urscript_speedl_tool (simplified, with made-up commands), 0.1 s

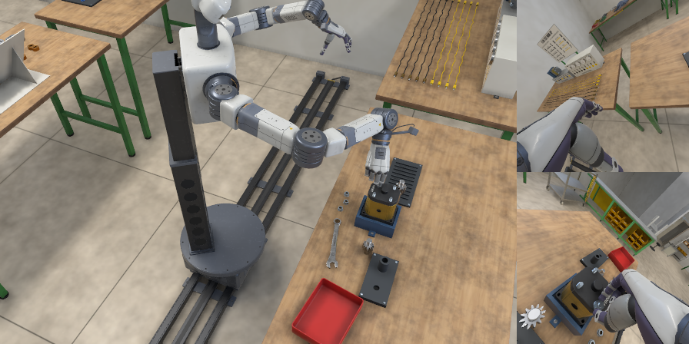R 384 1192 1069, 0 100 0, -19 0 -98, 6, tips 15 31 124, 15 61 126, 7 44 74, -10 40 66, -22 39 59. L 297 1074 1718, 0 100 0, -99 0 -17, 96, tips 15 12 123, 21 -106 124, 4 -106 125, -13 -107 122, -28 -104 102. Base. Camera 1372, -2 73 69, 100 3 0

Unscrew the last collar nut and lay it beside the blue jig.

right: speedl(in_tool([0.000, 0.000, 0.000, 0.01, 0.00, 0.15]), a=5)
right: rq_move(255)
right: set_thumb([0.003, 0.031, -0.013])
right: set_index([0.014, -0.056, -0.018])
right: set_middle([0.000, 0.000, -0.016])
right: set_ring([0.000, 0.000, -0.011])
right: set_little([0.004, 0.005, -0.010])
left: speedl(in_tool([0.000, 0.000, 0.000, 0.00, 0.00, 0.00]), a=5)
left: rq_move(0)
left: set_thumb([0.000, 0.000, 0.000])
left: set_index([0.000, 0.000, 0.000])
left: set_middle([0.000, 0.000, 0.000])
left: set_ring([0.000, 0.000, 0.000])
left: set_little([0.000, 0.000, 0.000])
set_base([0.000, 0.000, 0.00])
